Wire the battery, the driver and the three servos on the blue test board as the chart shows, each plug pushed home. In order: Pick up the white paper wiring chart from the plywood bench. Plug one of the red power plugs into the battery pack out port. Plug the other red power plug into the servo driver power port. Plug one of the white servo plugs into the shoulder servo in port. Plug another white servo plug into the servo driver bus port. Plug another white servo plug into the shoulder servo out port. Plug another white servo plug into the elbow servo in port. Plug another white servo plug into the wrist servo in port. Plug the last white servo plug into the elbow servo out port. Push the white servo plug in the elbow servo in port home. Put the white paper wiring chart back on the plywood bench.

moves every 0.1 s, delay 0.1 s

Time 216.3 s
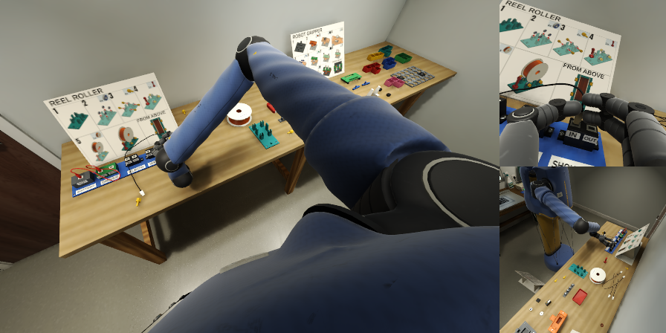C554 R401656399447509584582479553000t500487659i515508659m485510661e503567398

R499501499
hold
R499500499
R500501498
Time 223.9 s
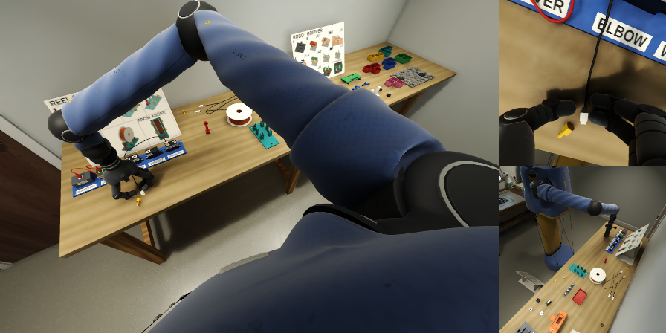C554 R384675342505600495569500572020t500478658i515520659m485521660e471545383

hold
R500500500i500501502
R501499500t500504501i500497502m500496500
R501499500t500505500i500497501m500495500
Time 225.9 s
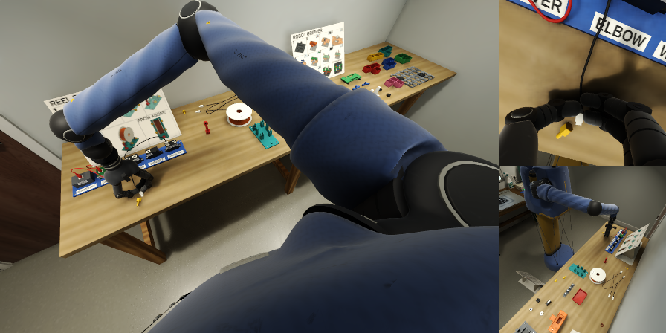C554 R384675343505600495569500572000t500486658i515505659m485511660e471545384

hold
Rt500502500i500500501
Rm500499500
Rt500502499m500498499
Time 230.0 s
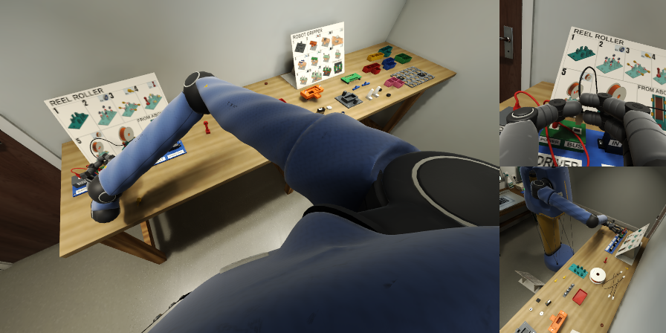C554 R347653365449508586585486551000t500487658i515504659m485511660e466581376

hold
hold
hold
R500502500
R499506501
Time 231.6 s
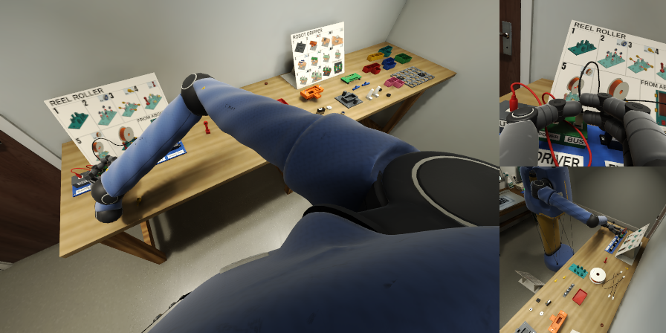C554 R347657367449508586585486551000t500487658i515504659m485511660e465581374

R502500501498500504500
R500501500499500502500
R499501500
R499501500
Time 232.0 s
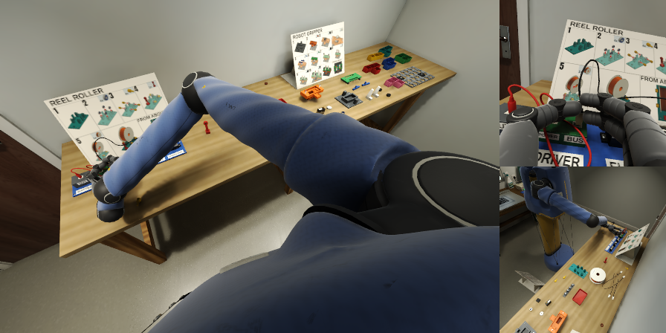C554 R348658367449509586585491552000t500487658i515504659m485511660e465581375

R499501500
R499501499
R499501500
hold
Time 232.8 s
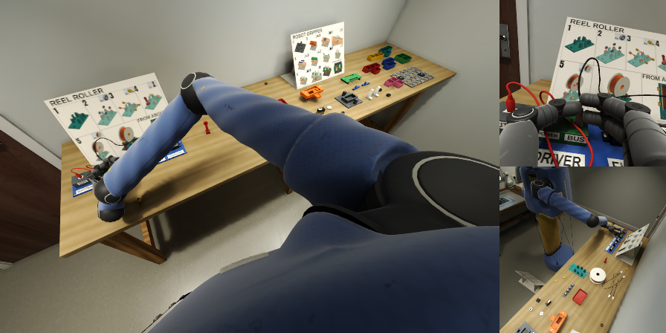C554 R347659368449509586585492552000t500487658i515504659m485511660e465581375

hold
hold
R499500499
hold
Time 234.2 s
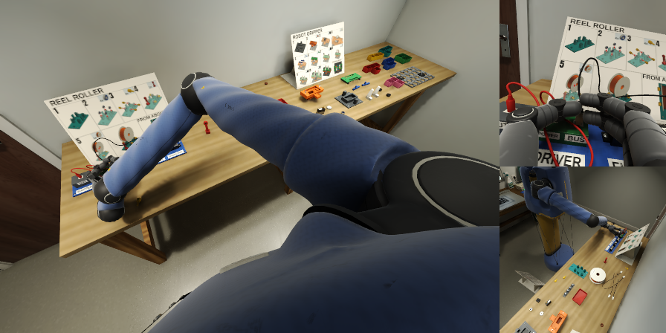C554 R347659368449509586585492552000t500487658i515504659m485511660e465581375

hold
R500499499
R499501499
R499502499
R500502499
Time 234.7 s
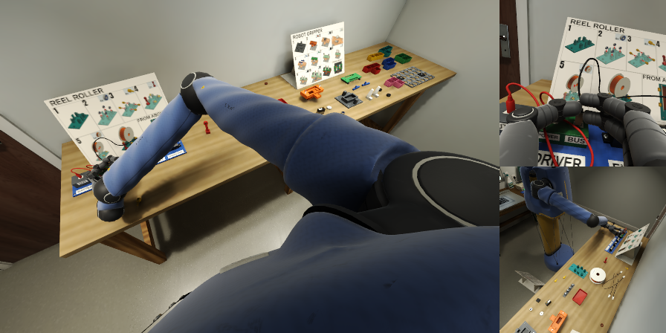C554 R347659368449509586585492552000t500487658i515504659m485511660e465581374

R500502499
R500502499
Rt500503499
hold
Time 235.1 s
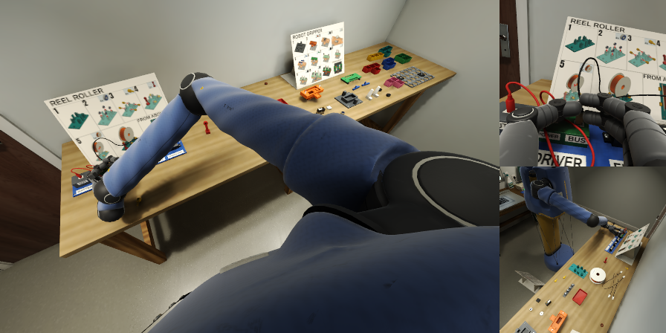C554 R346660368449509586585492552000t500487658i515504659m485511660e464581374

hold
hold
hold
R500503498500502500500
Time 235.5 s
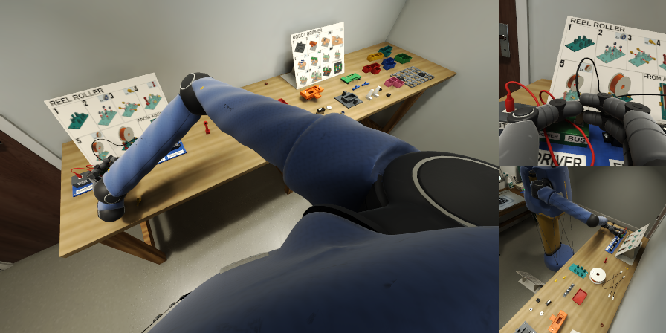C554 R346660368449509586585492552000t500488659i515504659m485512660e464581374

R501505497500504500500
R501506497
R501507498500500500500
R500505499500497500500
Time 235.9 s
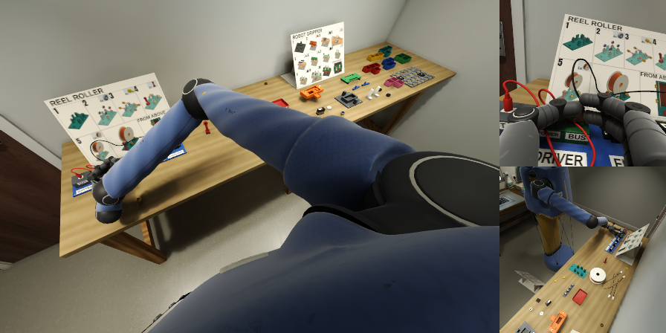C554 R347661368452509587587492549000t500488658i515504659m485512661e465585373

R500505499500495500500
R500502499500495500500
hold
R501502499500499500500
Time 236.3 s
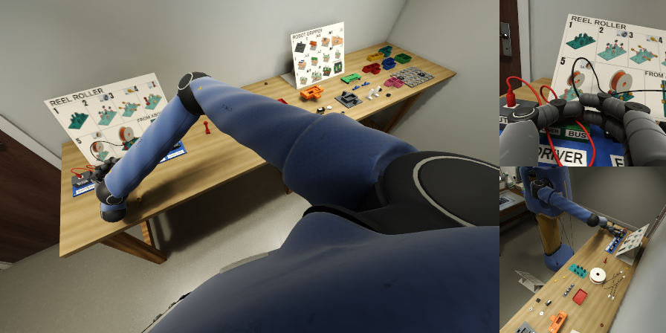C554 R347662368447509584584492553000t500488659i515504659m485512661e463579374

hold
hold
R501503499
R501504500
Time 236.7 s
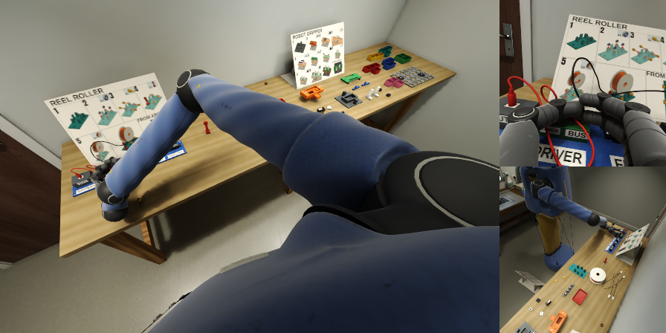C554 R347662368446509584584492554000t500488659i515504659m485512661e463578374

R501505500
hold
hold
R501502499
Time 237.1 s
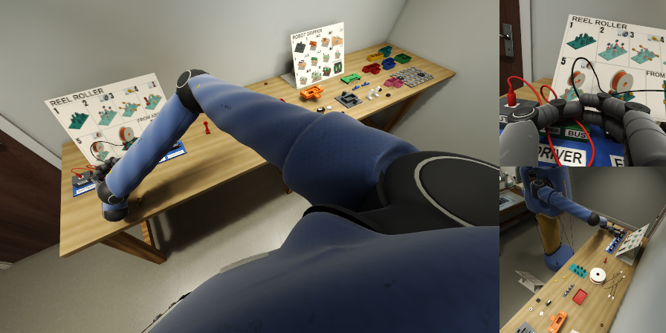C554 R347662369447509584584492554000t500487659i515504659m485512661e462578374

R500500499
R500500499t500501499i500503501m500498499
Rt500496499i500510501m500503499
Rt500493500i500514501m500506499
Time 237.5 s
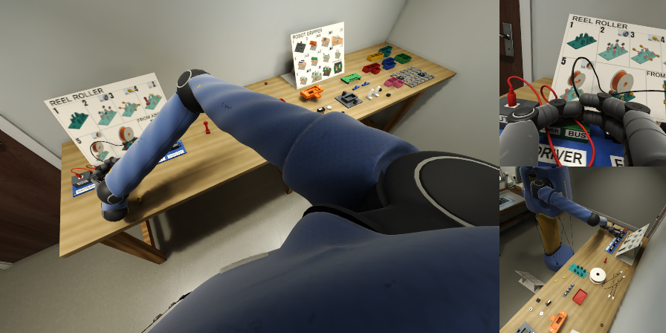C554 R347662368446509584584492554000t500487659i515505659m485512661e463578374

Rt500493501m500507500
Rt500494500i500507500m500505500
Rt500496500i500503500m500502500
Rt500497500
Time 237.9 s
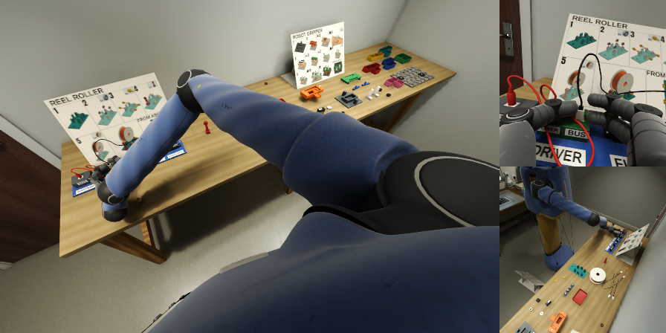C554 R347662368446509584584492554015t500480659i515517660m485518660e463578374

Rt500499500
Rt500501500
hold
Rt500501501
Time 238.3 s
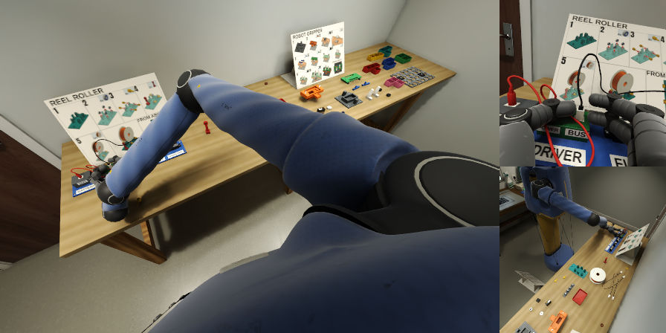C554 R347662368446509584584492554017t500479658i515518660m485519660e463578374

Rt500501501
R500499498t500499501i500502500m500502500
R503497493
R508495487i500502500e504501503
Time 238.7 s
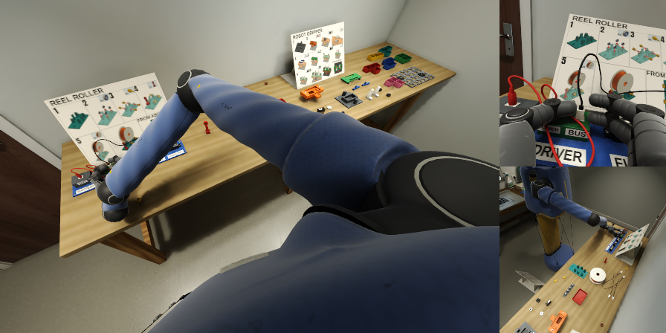C554 R347662368446509584584492554018t500479659i515519660m485519660e463578374

R513492479t500499499
R516487475
R520477479499499500500
R525468489497499501500
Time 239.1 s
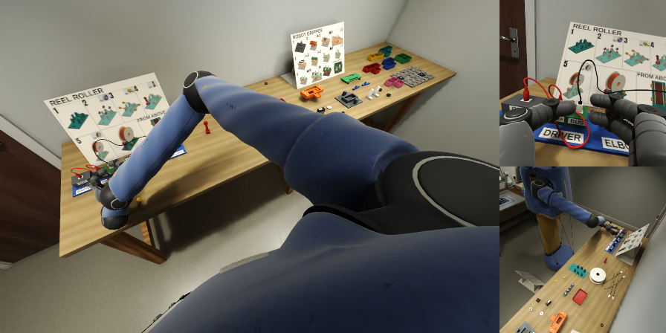C554 R353658359446510584583492555020t500478658i515520660m485521660e466581376

R538472507491499504500e542483532
R550482522486498506500
R552488528481497507500
R546491526478496507500
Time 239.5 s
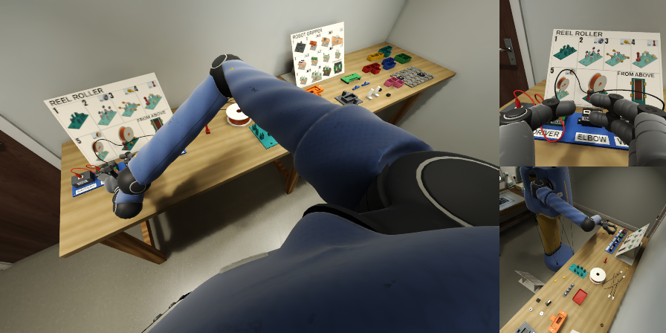C554 R371648364443520580582506557020t500478658i515520660m485521660e485575389

R543493523476495507500
R541493522476495505500e572464526
R541493523476495504500e572455520
R541493524476496502500e573453515
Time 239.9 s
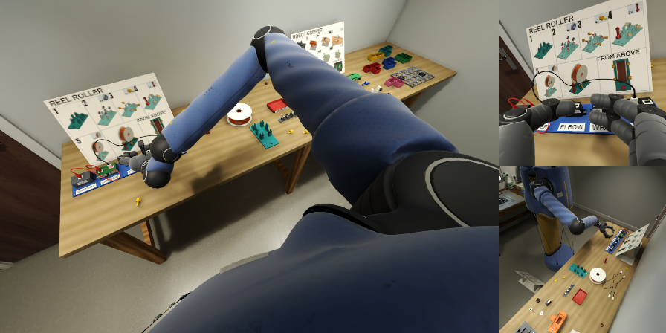C554 R389646373436540565576533555020t500478658i515520660m485521660e514562402

R540493523476496500500e575459510
R540494522476495498500e580469505
R540494523476495497500e579475501
R540493528475497495500
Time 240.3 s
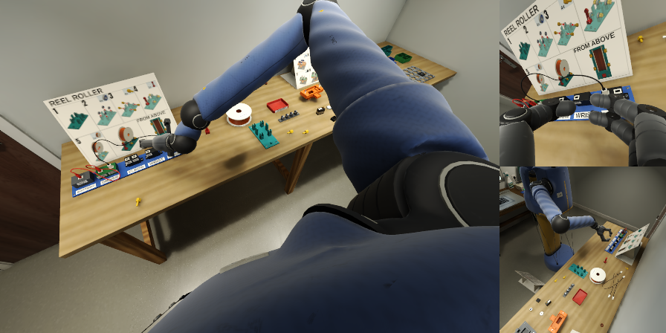C554 R406645383432559544573550546020t500478658i515520660m485521660e545546407

R541494533473499492500e570491492
R538495542472502489500e555501492
R530498555472508485500
R520499564472516482500
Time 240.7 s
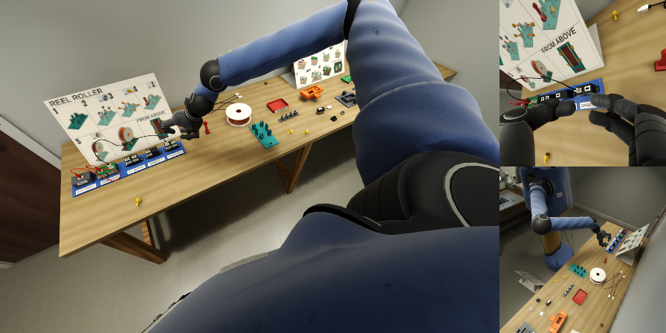C554 R421644399441579518580554524020t500478658i515520660m485521660e572541405

R508499568476525482500
R503501569480533483500
R501501569484538484500e443491504
R502501568487539486500e439497503
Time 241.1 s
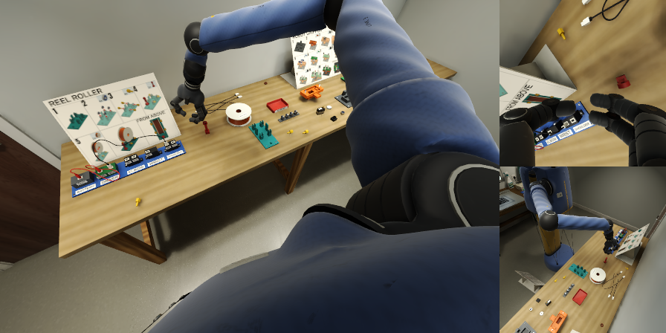C554 R426645428466594506590534474020t500478658i515520660m485521660e561535406

R502501567489540488500e440503501
R502503562491539490500e437499498
R503508554493536491500e437494494
R501506549494532493500e438499492
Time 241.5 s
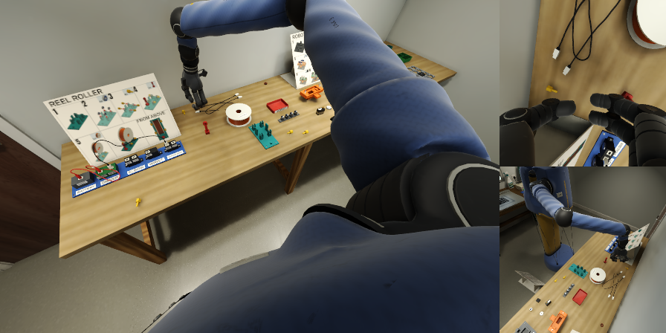C554 R427649455485599502565511424020t500478658i515520660m485521660e538535406

R501510541495527495500e444515492
R501516531497522496500
R501520518499515497500
R501516508500508498500
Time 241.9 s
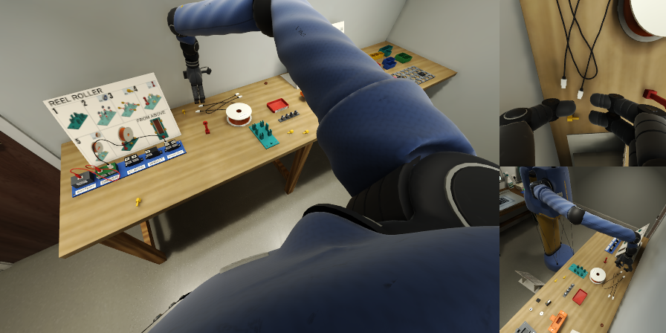C554 R428655471492600497534500406020t500478658i515520660m485521660e516538402

R501508501501504499500
hold
R500498499
hold
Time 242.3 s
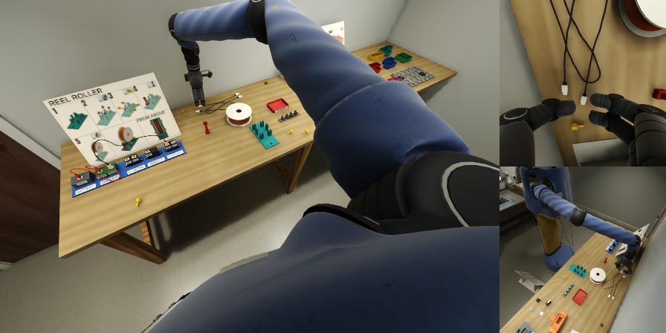C554 R428659472493600498529500404020t500478658i515520660m485521660e513542402

hold
R500499498
hold
R500506497502502500500
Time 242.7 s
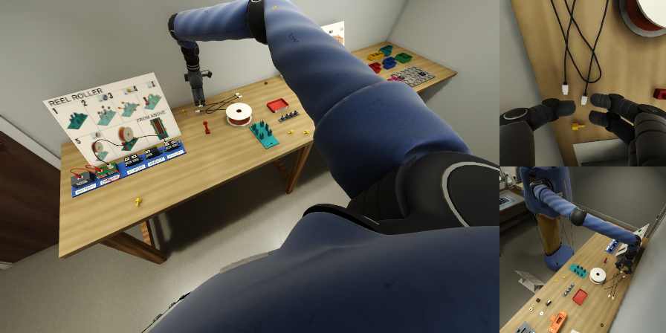C554 R428659473493600498529500404020t500478658i515520660m485521660e512542402

R498521496505506499500
R498532495506507499500
R497533495
R498525497
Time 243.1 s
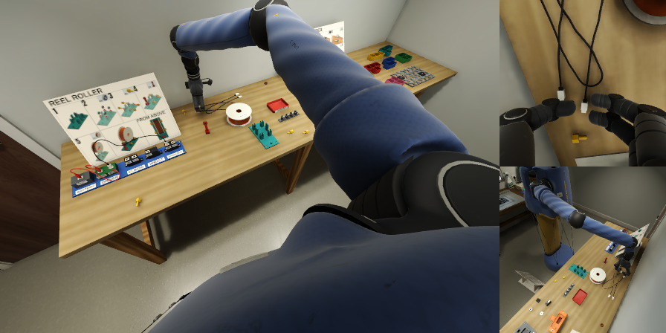C554 R427669472494600505522506403020t500478658i515520660m485521660e514547402

R499515497
R500506499
hold
R501500498
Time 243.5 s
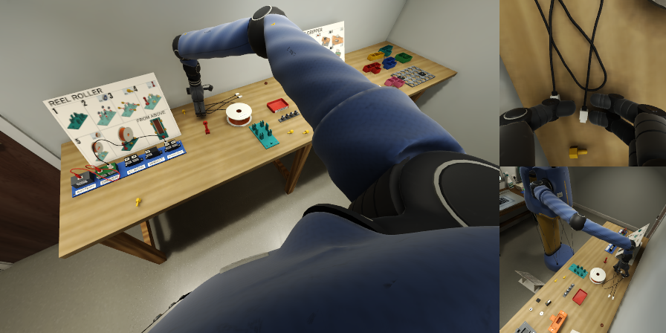C554 R427675472494600505522506403020t500478658i515520659m485521660e513552402

hold
Ri500501501
hold
Ri500501502
R500500499
R500501499i500502502
R500502498
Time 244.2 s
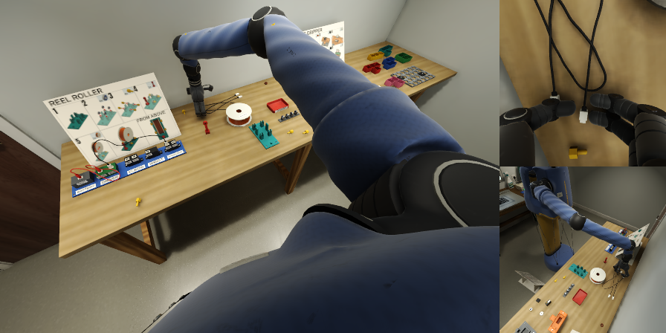C554 R427675472494600505522506403020t500478658i515520659m485521660e513552402

hold
hold
R500502499
Ri500502503
Rt500500501i500502503
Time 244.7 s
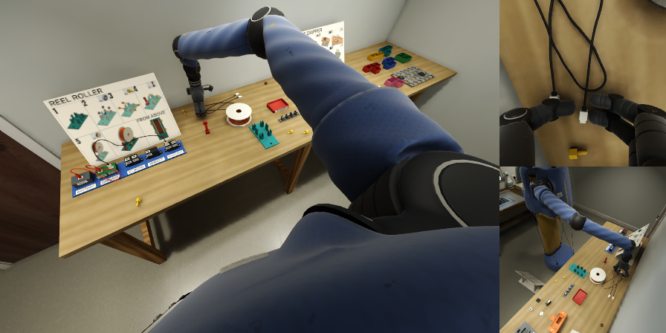C554 R427675472494600505522506403020t500478658i515520659m485521660e512552402

R500502498
hold
R500500497i500503503
R501499496t500505500i500497502m500495500
Ri500496501
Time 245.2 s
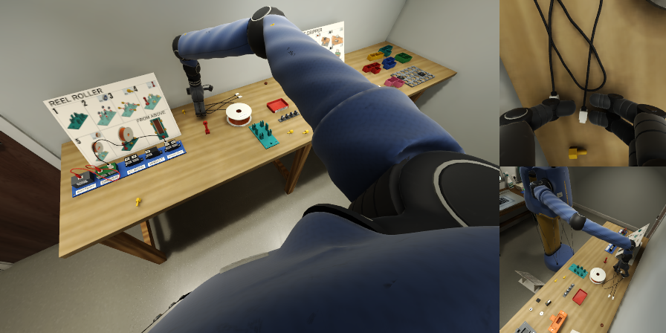C554 R427675472494600505522506403020t500478659i515519660m485521660e512552402

Ri500496500m500495500
Rt500504500i500495500m500495500
Ri500495500m500495500
Rt500504500m500495500
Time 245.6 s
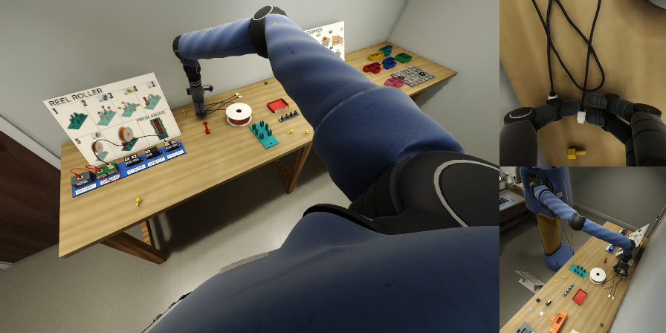C554 R427675471494600505522506403008t500484659i515514659m485514660e514552402

Rt500504500i500496501m500498500
Rt500499500i500496501m500501500
Rt500498499i500496500
Ri500495500
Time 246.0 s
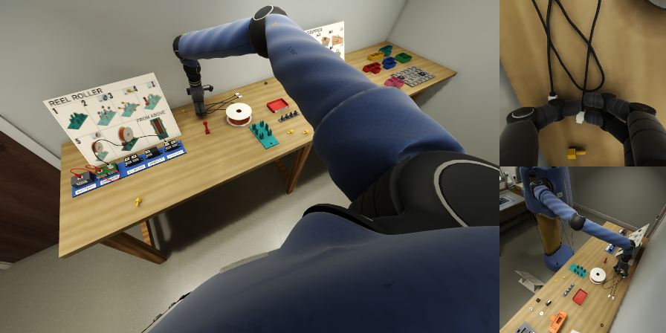C554 R427675471494600505522506403004t500485659i515509660m485513661e514552402

Ri500495500
hold
Rt500502499i500501500m500499499
Rt500504498i500500499m500497498
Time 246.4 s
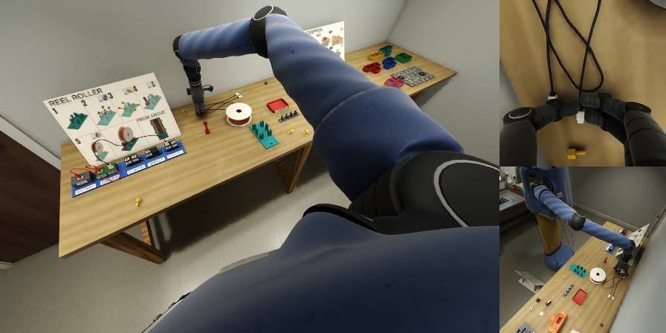C554 R427675471494600505522506403003t500483659i515505660m485514660e514552402

Rt500505498
Rm500497499
hold
Ri500499499
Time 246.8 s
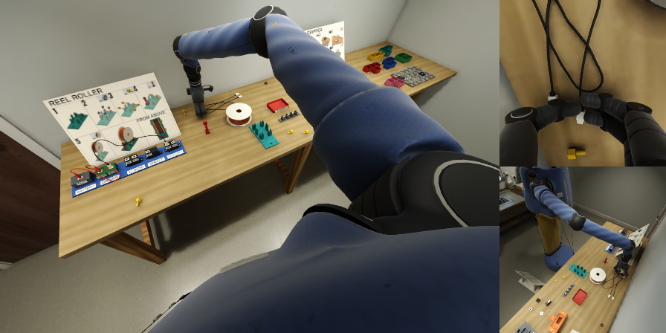C554 R427676471494600505522506403000t500486658i515506659m485513659e514552402

Ri500498499m500497499
Ri500499499
Rt500501500i500503500m500499500
Rt500497501i500509501m500502500
Rt500496501i500510501m500503500
Rm500504500
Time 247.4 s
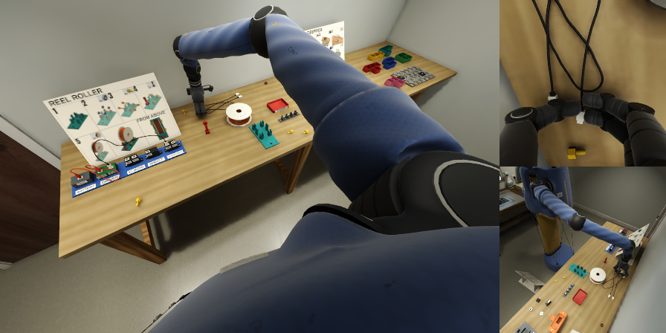C554 R427675471494600505522506403004t500485658i515510659m485513660e514552402

Ri500506501
Rm500501500
Ri500504501
hold
Ri500503502
R501499499i500503502
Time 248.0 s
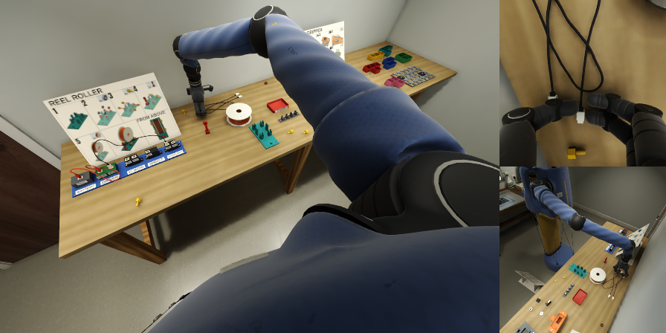C554 R427675471494600505522506403012t500482659i515516659m485516660e514552402

hold
Rt500505500i500497501m500495500
R500499498i500496501
Rt500505500m500495500
Rt500499500i500495500m500499500
Ri500495500m500501500
